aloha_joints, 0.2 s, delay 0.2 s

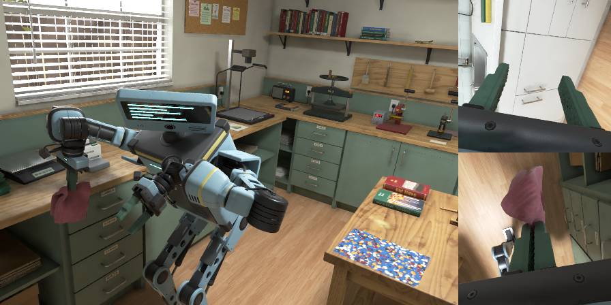R joints 149 26 -90 97 -71 105 -108, 492 -120 193, 3 -14 -99, 0 -99 14, 3. L joints 137 56 -82 139 50 -89 -8, 523 208 203, 86 -1 -51, -51 1 -86, 61. Torso joints 282. Base. Camera 1058 918 735, -77 -55 -34, -60 80 7
[2.391, 0.974, -1.428, 2.434, 0.864, -1.548, -0.147, 0.56, 2.599, 0.455, -1.563, 1.695, -1.246, 1.839, -1.889, 0.03, 0.282, 0.000, 0.000, 0.000]

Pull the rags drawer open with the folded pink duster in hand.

[2.391, 0.973, -1.428, 2.434, 0.864, -1.550, -0.147, 0.56, 2.599, 0.456, -1.562, 1.696, -1.246, 1.838, -1.890, 0.00, 0.281, 0.003, 0.005, 0.037]
